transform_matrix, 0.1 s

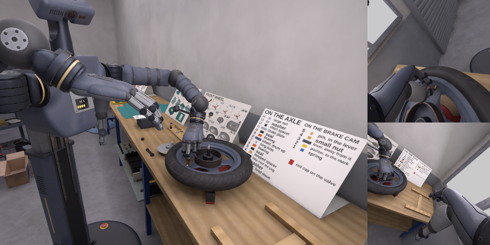R 469 -240 367, 21 14 -97, 79 55 26, 96, tips 15 -11 124, 21 103 125, 4 105 126, -13 105 122, -28 103 103. L 490 119 123, 0 0 -100, -1 100 0, 0, tips 15 -42 124, 23 -50 123, 5 -62 125, -10 -43 56, -22 -42 51. Base. Camera 694 -568 523, -29 89 -34, 95 32 2
right matrix: -0.574 0.791 0.212 0.469 0.819 0.555 0.145 -0.240 -0.003 0.257 -0.966 0.367; gripper: 0.096; thumb: 0.015 -0.011 0.124; index: 0.021 0.103 0.125; middle: 0.004 0.105 0.126; ring: -0.013 0.105 0.122; little: -0.028 0.103 0.103
left matrix: -1.000 -0.015 -0.003 0.490 -0.015 1.000 0.004 0.119 0.003 0.004 -1.000 0.123; gripper: 0.000; thumb: 0.015 -0.042 0.124; index: 0.023 -0.050 0.123; middle: 0.005 -0.062 0.125; ring: -0.010 -0.043 0.056; little: -0.022 -0.042 0.051
base: 0.000 0.000 0.000

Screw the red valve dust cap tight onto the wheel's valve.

right matrix: -0.574 0.791 0.212 0.470 0.819 0.555 0.146 -0.241 -0.002 0.257 -0.966 0.367; thumb: 0.015 -0.011 0.123; index: 0.021 0.105 0.125; ring: -0.013 0.106 0.122; little: -0.027 0.103 0.103
left matrix: -1.000 -0.017 -0.002 0.490 -0.017 1.000 0.005 0.118 0.002 0.005 -1.000 0.123; gripper: 0.003; thumb: 0.017 -0.039 0.124; index: 0.023 -0.053 0.124; middle: 0.005 -0.064 0.125; little: -0.021 -0.041 0.051
